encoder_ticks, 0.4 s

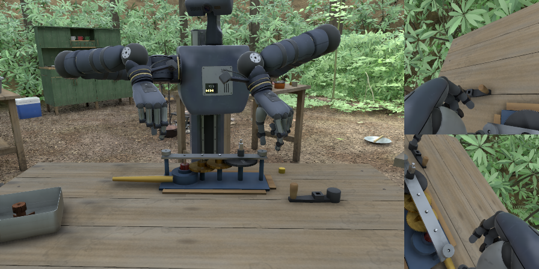R joints 103 68 -94 117 78 -63 34, 518 -255 145, 0 0 -100, 95 33 0, 23, tips 15 20 124, 15 74 125, 6 44 74, -10 40 66, -22 39 60. L joints 109 14 -109 92 -108 82 -78, 590 33 120, -1 0 -100, -92 -38 0, 23, tips 15 -20 125, 15 -73 125, 6 -43 74, -10 -41 66, -22 -39 59. Torso joints 581. Base. Camera 1305 -274 360, -95 17 -27, 18 98 -1
3216,2824,980,3383,2934,1329,2439,23,15,20,124,15,74,125,6,44,74,-10,40,66,-22,39,60,3292,2212,809,3094,817,2980,1157,23,15,-20,125,15,-73,125,6,-43,74,-10,-41,66,-22,-39,59,581,0,0,2048

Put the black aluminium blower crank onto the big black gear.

3252,2864,1015,3338,3018,1284,2335,24,15,20,124,15,74,125,6,43,74,-10,40,66,-22,39,60,3237,2300,784,3043,759,2790,918,23,15,-20,125,14,-74,126,6,-43,74,-10,-41,66,-21,-40,59,581,0,0,2048
